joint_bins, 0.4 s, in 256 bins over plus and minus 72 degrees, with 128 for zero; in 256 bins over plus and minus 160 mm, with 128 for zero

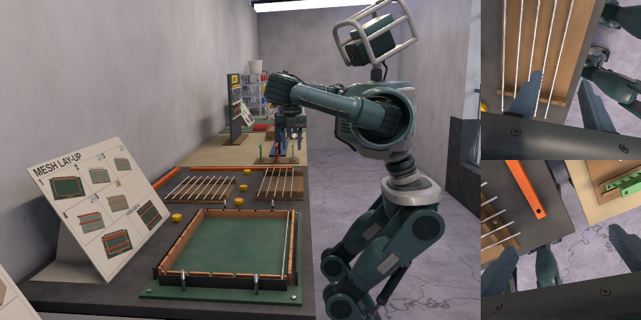R joints 113 82 -97 126 -78 101 -124, 329 -339 160, -1 -1 -100, -19 -98 1, 110. L joints 109 12 -93 111 108 -85 8, 322 -25 157, 0 0 -100, -100 -1 0, 44. Torso joints 317. Base. Camera 272 1407 436, 17 -96 -22, -99 -16 -5

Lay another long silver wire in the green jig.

128 128 128 128 128 128 128 255 128 122 129 122 129 127 129 103 128 128 128 128
